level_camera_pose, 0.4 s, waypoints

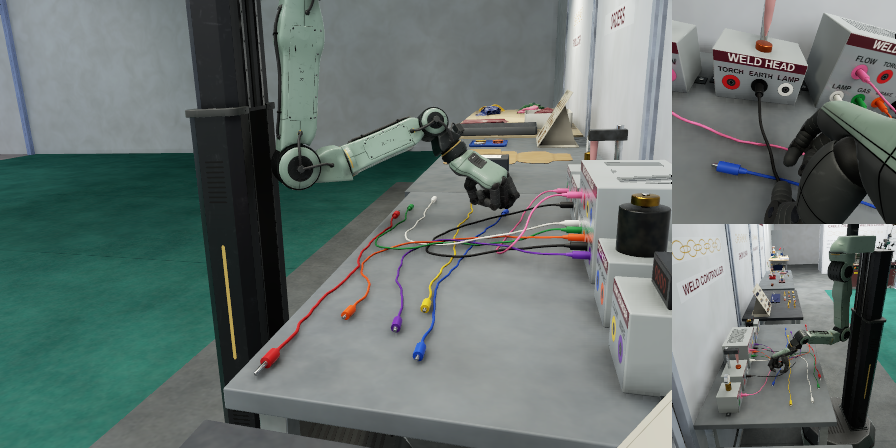R 373 330 1333, 21 94 28, 74 3 -67, 10, tips 22 36 129, 23 78 130, 8 52 89, -14 48 80. Base. Camera 364, -1 25 97, 100 5 0
R593582583521594528574503433010t500500500i500500500m500500500r500500500 B500500500

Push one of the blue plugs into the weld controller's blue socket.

R594583584522593529575503434010
